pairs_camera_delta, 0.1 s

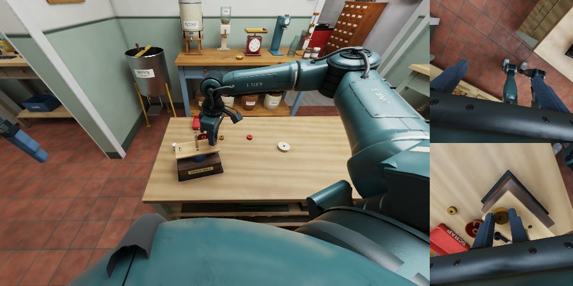R -6 -13 542, 0 70 71, -35 67 -66, 25. L -421 43 283, 0 70 72, 92 -28 27, 110. Base. Head -23 46. Camera 533, 0 -70 -72

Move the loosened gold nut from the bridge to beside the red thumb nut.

R: position x=+0 y=-2 z=-2 rotation rx=+0.0 ry=+0.1 rz=+0.1 grip=-25 | L: position x=+0 y=+0 z=+0 | head pan=+0.1 tilt=+0.0
